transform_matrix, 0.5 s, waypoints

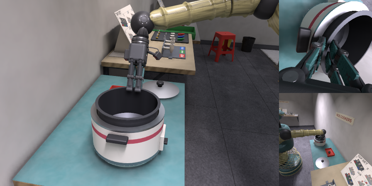R 791 -94 190, -14 50 -85, -23 82 52, 12. Camera 473 541 545, 38 -80 -47, -90 -44 3
matrix: -0.964 -0.225 -0.139 0.791 -0.265 0.824 0.500 -0.094 0.002 0.519 -0.855 0.190; gripper: 0.012

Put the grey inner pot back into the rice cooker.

matrix: -0.963 -0.228 -0.142 0.791 -0.268 0.824 0.500 -0.093 0.003 0.520 -0.854 0.180; gripper: 0.000
